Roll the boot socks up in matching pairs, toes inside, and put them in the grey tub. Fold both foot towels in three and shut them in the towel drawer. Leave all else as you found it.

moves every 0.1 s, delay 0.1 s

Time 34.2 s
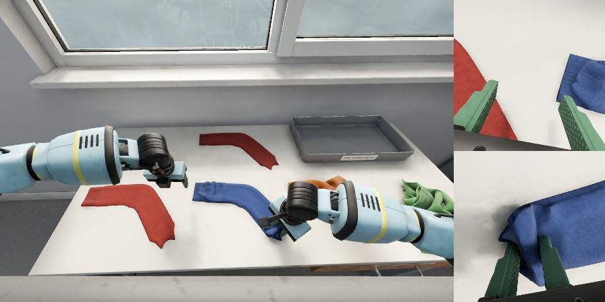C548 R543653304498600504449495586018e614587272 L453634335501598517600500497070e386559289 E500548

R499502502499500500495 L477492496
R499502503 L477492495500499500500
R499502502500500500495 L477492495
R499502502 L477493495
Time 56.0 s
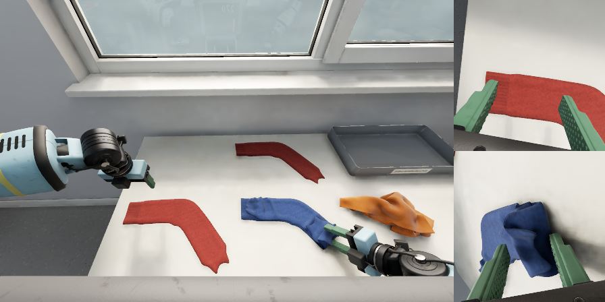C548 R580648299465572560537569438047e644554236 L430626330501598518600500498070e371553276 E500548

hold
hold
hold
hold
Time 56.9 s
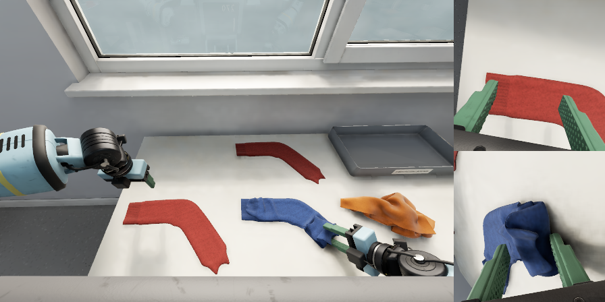C548 R580647298465571561536570439047e644553233 L430626330501598518600500498070e371553275 E500548

R501497500493501495500
R500497501491500494500e500498502
R500497500490499494503
R500498499490500494500
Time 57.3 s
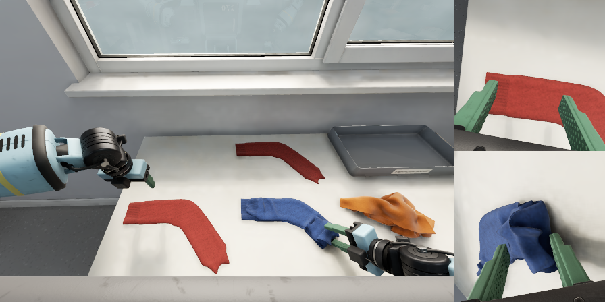C548 R581646297470579553540561431048e644552234 L430626330501598518600500498070e371553275 E500548

R499498500490500494500
R499502500490500495500
R499505501490500495500
R500507501491500495500
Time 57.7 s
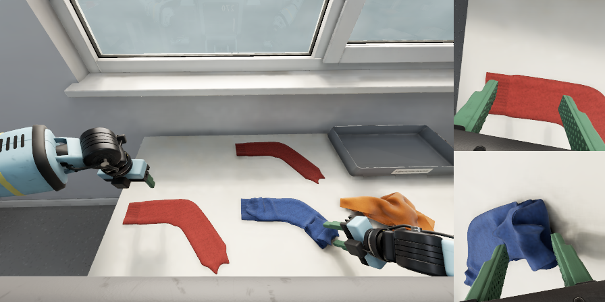C548 R580646297476587542544548424050e644551238 L430626330501598518600500498070e371553275 E500548

R499508501491500495500
R499508502492500494500
R499507502492500494500e494504519
R500507501492500495500
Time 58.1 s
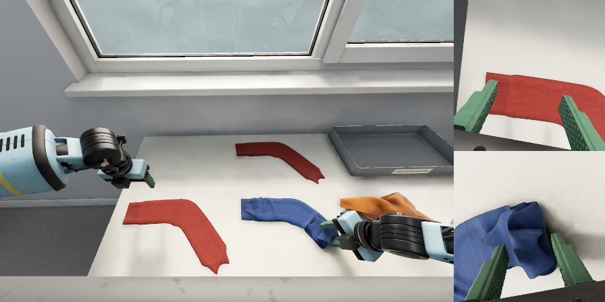C548 R580649298484595529548533418050e641553249 L430626330500598518600500498070e371553275 E500548

R501508499492500496500
R500505500495500497500
R500502500
hold
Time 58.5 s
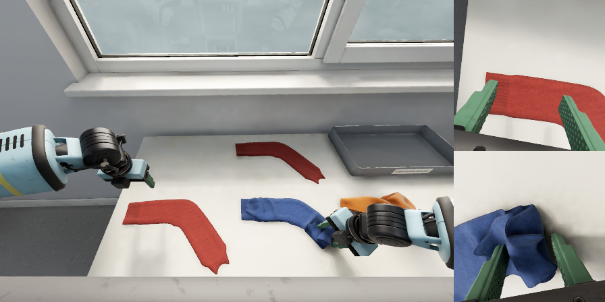C548 R580651298489597520549523416050e639553253 L430626330501598518600500498070e371553275 E500548

hold
R500502500497500498500
R500503501494500497494
R499502502
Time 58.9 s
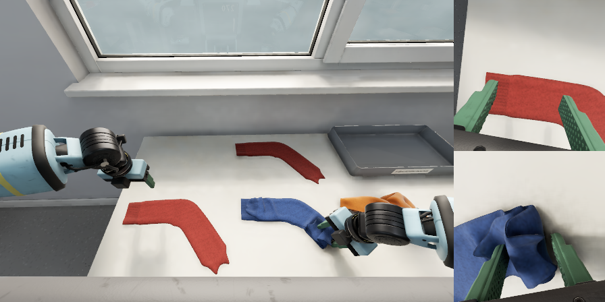C548 R580652298491598517549519415050e638553256 L430626330501598518600500498070e371553275 E500548

R498501503500500500489
R498501502502500501500
R499500502502500501496
R498500502502500501500
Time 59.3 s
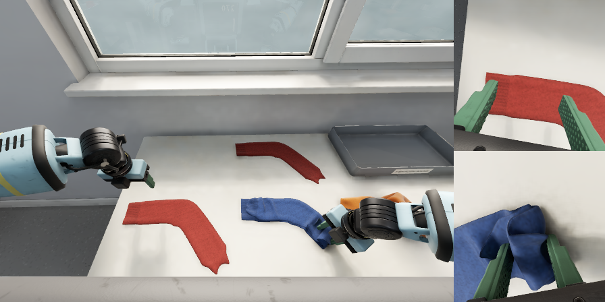C548 R580652299491598516549518415035e638553257 L430626330501598518600500498070e371553275 E500548

R498500503502500501495
R499500502503500502500
R499500502503500502495
R499500502503500502500
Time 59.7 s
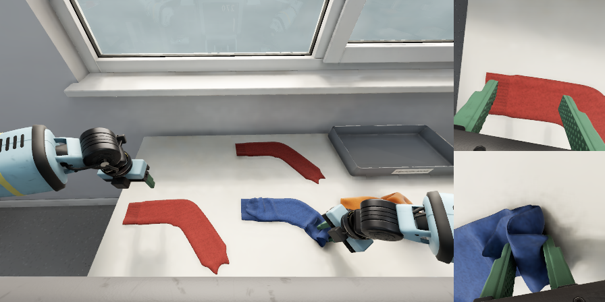C548 R579652300489597520549522416025e638554255 L430626330501598518600500498070e371553275 E500548

R499500502504500502495
R499500502504500503500
R498500502505500503496
R498500503506500503500
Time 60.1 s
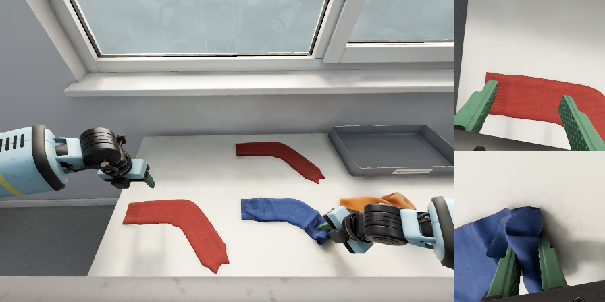C548 R578652301486596525548529417016e639554253 L430626330501598518600500498070e371553275 E500548

R499500502506500504500
R499500502
hold
hold
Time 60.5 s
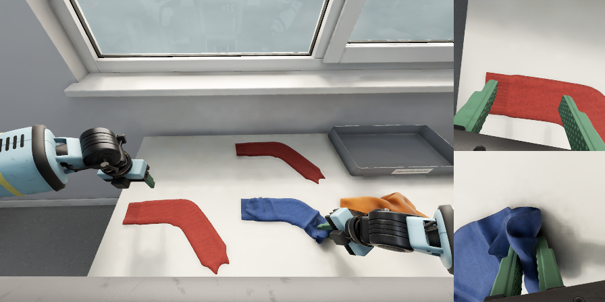C548 R578652302482593531547536419016e640555251 L430626330501598518600500498070e371553275 E500548

R500501500501500500492
hold
hold
hold
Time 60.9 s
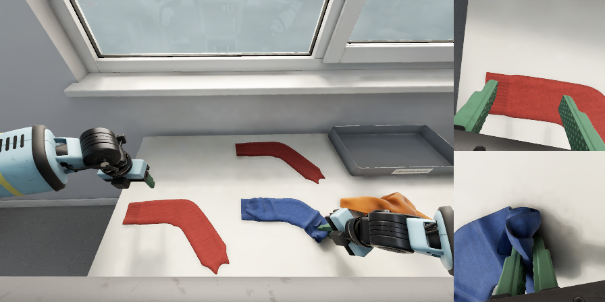C548 R578652301482593532547537420009e640555250 L430626330501598518600500498070e371553275 E500548

R500500501500500500495
R500500500500500500495
hold
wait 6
R501499499499500500500
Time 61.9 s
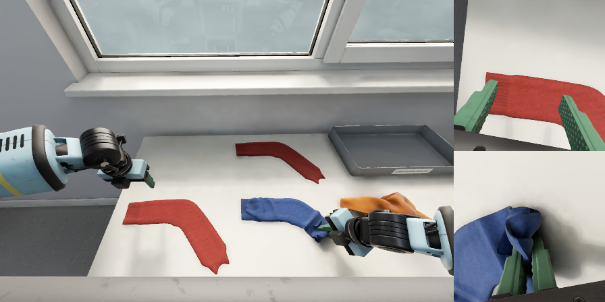C548 R578652302482593532547537420008e640555250 L430626330501598518600500498070e371553275 E500548

R502498497
R503499494
R504500493500500500514
R504501494498500498500
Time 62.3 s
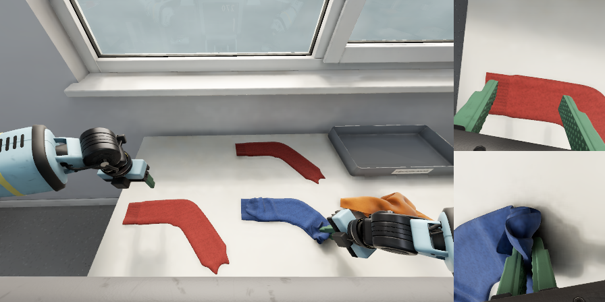C548 R579651299482593531547536419017e641554248 L430626330501598518600500498070e371553275 E500548

R503501495495500497514
R502501496494500497500
R503502495494500496509
R503501495494500496500
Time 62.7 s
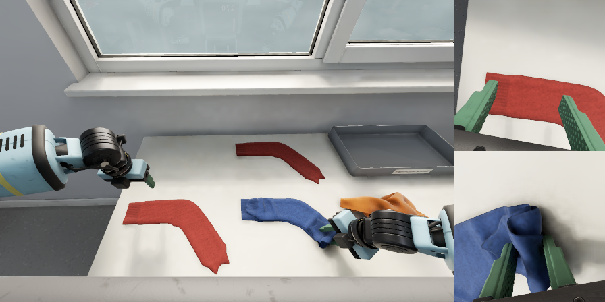C548 R580651298487596524548528417039e640554250 L430626330501598518600500498070e371553275 E500548

R504502493493500496521
R505501492494500497500
R506501490495500498500
R505497493499500499500
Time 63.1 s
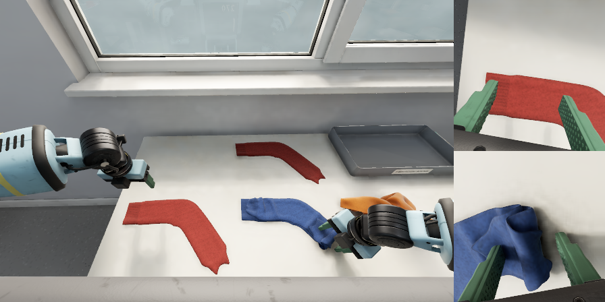C548 R582651294491598516549518415060e640553251 L430626330501598518600500498070e371553275 E500548

R502491498502500500500
R500487500503500501500
R499487501502500502500
R500488500502500502500
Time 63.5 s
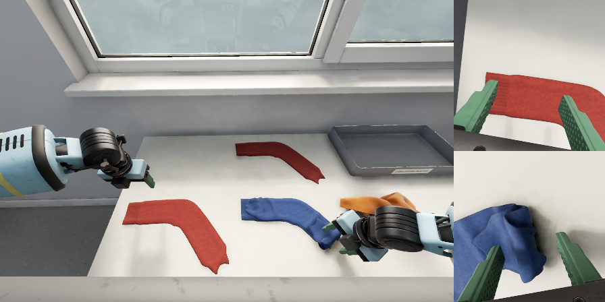C548 R582647294490598519549521416060e641552247 L430626330501598518600500498070e371553275 E500548

R500489500503500502500
R500489500
R500489500502500501500
R500493500
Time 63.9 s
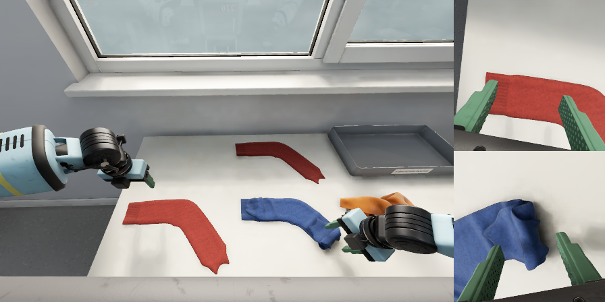C548 R582642294488597522549525416060e643550242 L430626330501598518600500498070e371553275 E500548

hold
hold
hold
R501501500506500504500
R501502499511500507500
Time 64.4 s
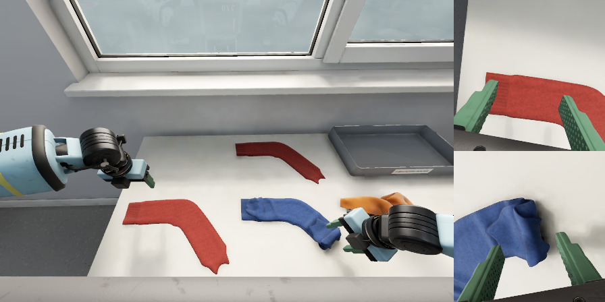C548 R582642294485596526548530417060e644550239 L430626330501598518600500498070e371553275 E500548

R502502498513500508500
R501501498514500508500
R501501498514501508500
R500502499513500508500
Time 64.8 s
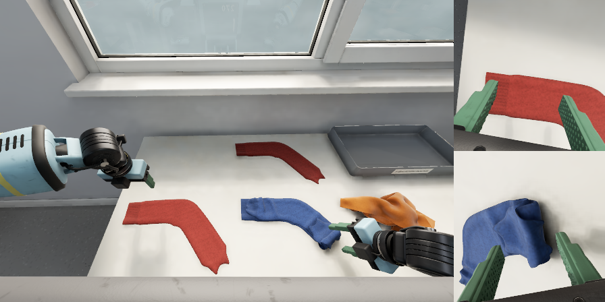C548 R583642293475586544543551425060e645550229 L430626330501598518600500498070e371553275 E500548

R500503500512500508500
R499504501511500507500
R499505502509500506500
R499504502508500505500
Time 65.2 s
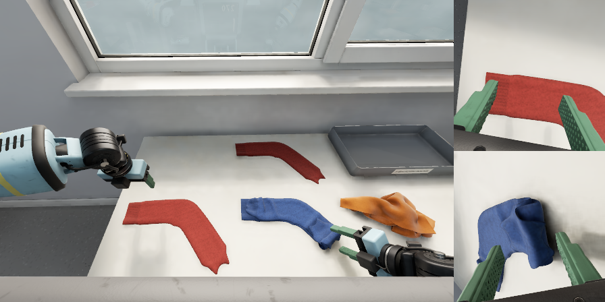C548 R583644294467575557537566435060e645550227 L430626330501598518600500498070e371553275 E500548

R498502503506500503500
R496500505
R496498508
R496498508
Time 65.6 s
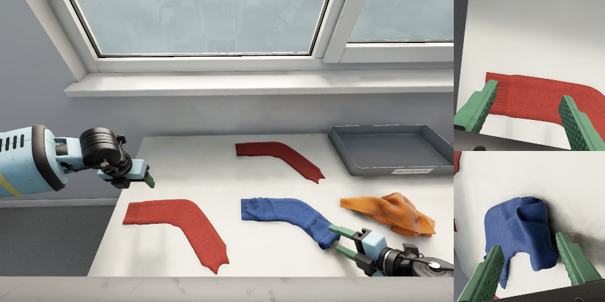C548 R581644295465571561535571439060e645551229 L430626330501598518600500498070e371553275 E500548

R496496507
R496494507
R496493507
R495493507
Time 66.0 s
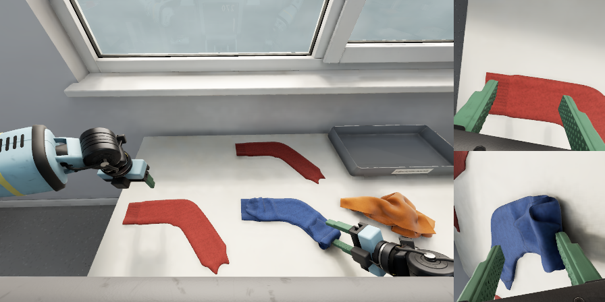C548 R580643298465571561535571439060e645551231 L430626330501598518600500498070e371553275 E500548

R495493507
R495494508
R495495509
R495496509
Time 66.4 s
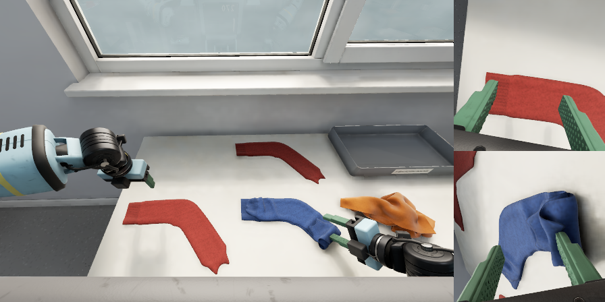C548 R578640302465571561535571439060e645551232 L430626330501598518600500498070e371553275 E500548

R497497506
R499498503
hold
hold
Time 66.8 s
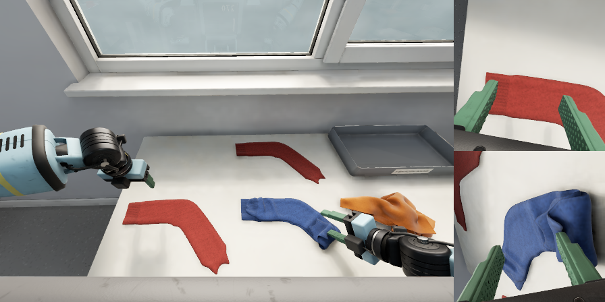C548 R577639304465571561535571439060e644552234 L430626330501598518600500498070e371553275 E500548

R498502503499500500500
R496504505498499499500
R495505507497499498500
R495505507497500498500e498505510
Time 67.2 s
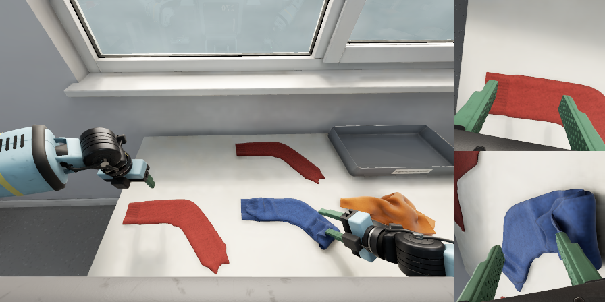C548 R576640305465572560537569438060e644552236 L430626330501598518600500498070e371553275 E500548

R496504507497500498500e497505510
R496503506496500498497
R496502508496500498500
R496503507496500498500
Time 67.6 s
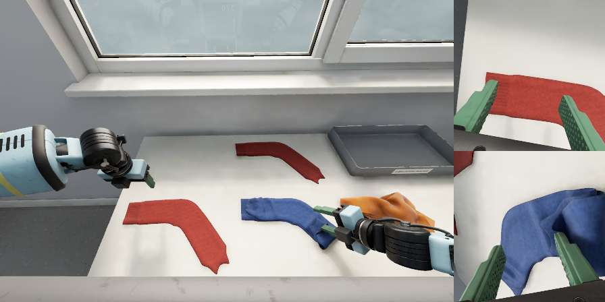C548 R574641308467576556538564434057e643554241 L430626330501598518600500498070e371553275 E500548

R496503507496500497500
R496502507496500497496
R495501507495500497500
R495501508495500497497
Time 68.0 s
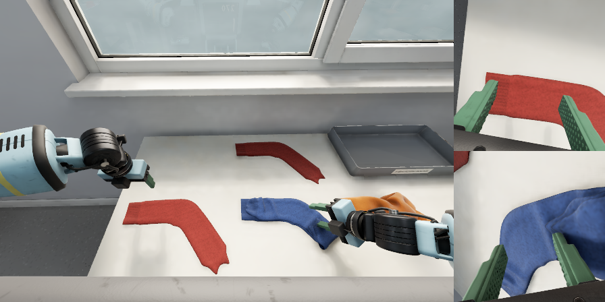C548 R572642312471582550541558429053e640553250 L430626330500598518600500498070e371553275 E500548

R496501507494500496500
R497500506494500496500
R499497502495500497500
R502496496495500497500
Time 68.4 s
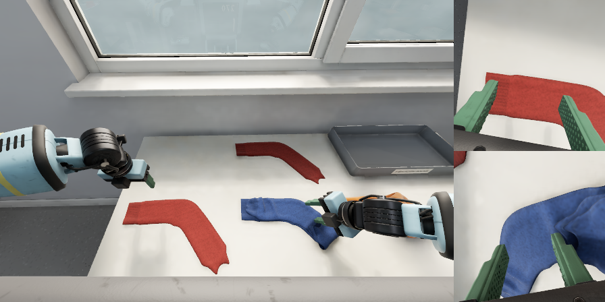C548 R571642314475587543544550425050e638552256 L430626330501598518600500498070e371553275 E500548

R504495493495500497500e501497498
R504494494495500497496e501499497
R504494494495500497500
R504494494495500497500
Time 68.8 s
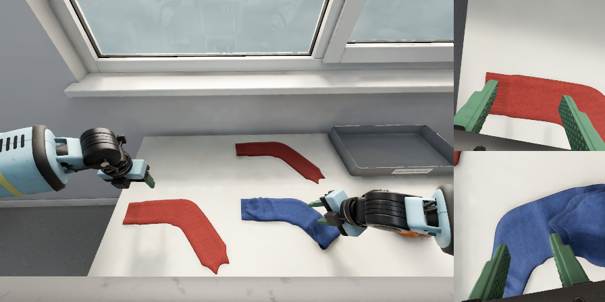C548 R572640312478590537546543422046e639551255 L430626330501598518600500498070e371553275 E500548

R504495494495500497500
R503495494495500497500
R502496496
hold
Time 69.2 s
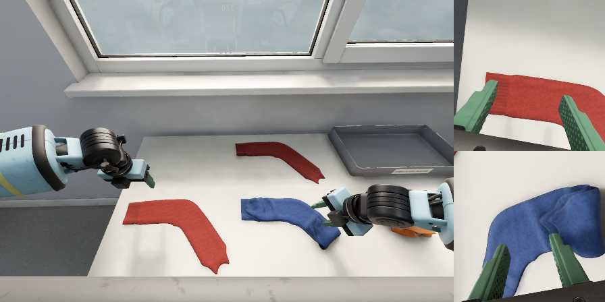C548 R573638309482594530547535419046e639549255 L430626330501598518600500498070e371553275 E500548

hold
hold
R503502496499500499500
R505504491498500499500
R507505489498500499500
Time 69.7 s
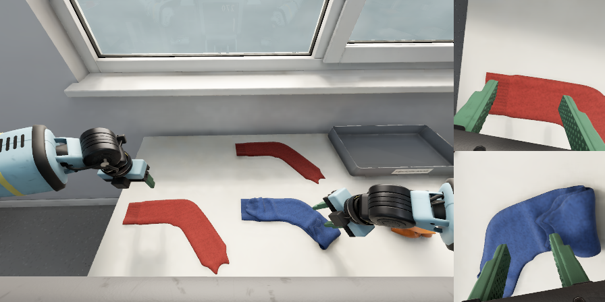C548 R575638307483594529548533419046e639549254 L430626330501598518600500498070e371553275 E500548

R507504489498500499500
R506504489498500498500
R506505489498501498500e503505491
R507505489498501499500
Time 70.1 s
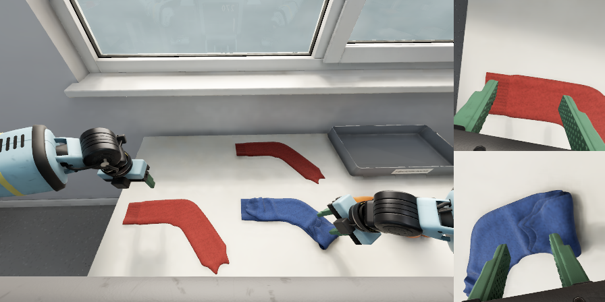C548 R577640302485595526548530417046e641550250 L430626330501598518600500498070e371553275 E500548

R507505489497500499500
R506504489
R506504489498500499500
R507504489498500498500
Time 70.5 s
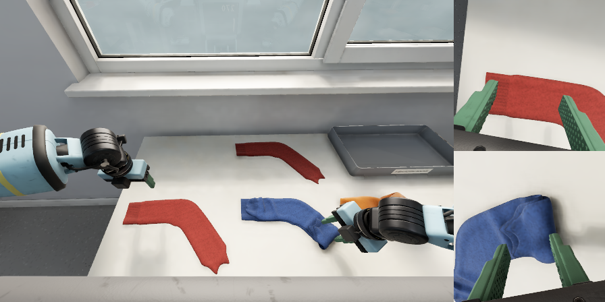C548 R580642298486596523548527417046e641550247 L430626330501598518600500498070e371553275 E500548

R506505490498500498500
R504509494497500498500
R502512498496500498500
R500513500496500498500
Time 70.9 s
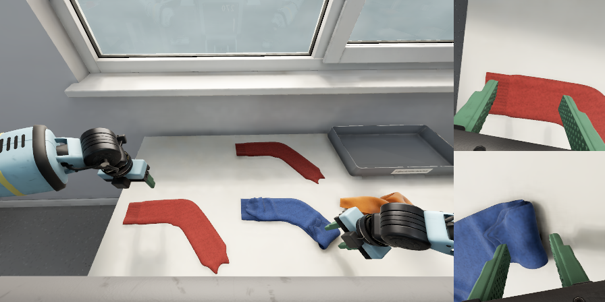C548 R582646295489598519549521415046e641551247 L430626330501598518600500498070e371553275 E500548

R500513500496500498500
R500511500497500498500
R500508500498500499500
R500507500499500499500
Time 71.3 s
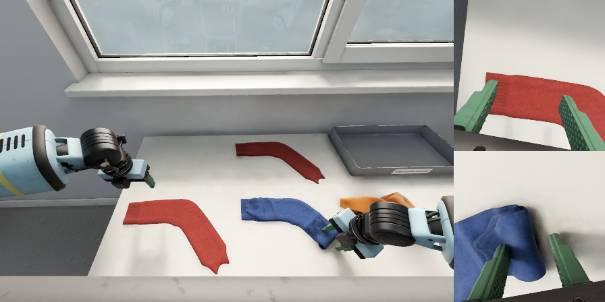C548 R582650295492599514549517415046e640553251 L430626330501598518600500498070e371553275 E500548

R500507500499500499493
R499504501500500500500
R499501502501500501496
R499501502501500501500
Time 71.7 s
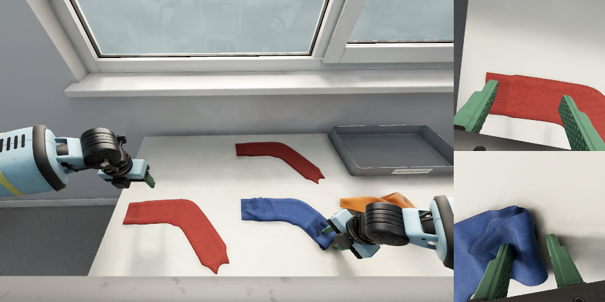C548 R582652295492599514549516415035e639554253 L430626330501598518600500498070e371553275 E500548

R499501502502500501495
R499500502502500501500
R499501502502500502495
R498501502503500502500
